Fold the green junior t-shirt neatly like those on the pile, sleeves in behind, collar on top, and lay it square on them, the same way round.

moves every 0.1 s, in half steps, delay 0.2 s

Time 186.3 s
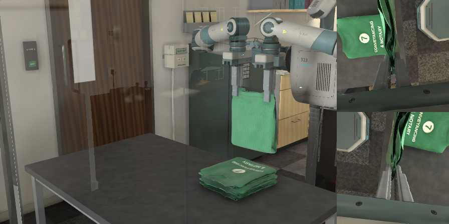C513 R570577633500600500426500433008e544526711 L595577604499600500574500567009e670530567

B501509500
hold
hold
hold
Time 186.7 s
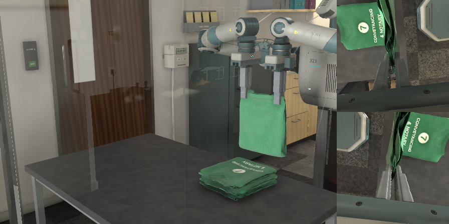C513 R574577626500600500426500433008e547526706 L599577598499600500574500567009e672530563

hold
hold
hold
hold
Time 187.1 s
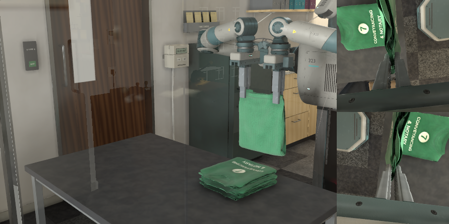C513 R573577627500600500426500433008e547526706 L598577599500600500574501567009e672530563

hold
hold
R503498503
R505498504 L505498504 B501500500
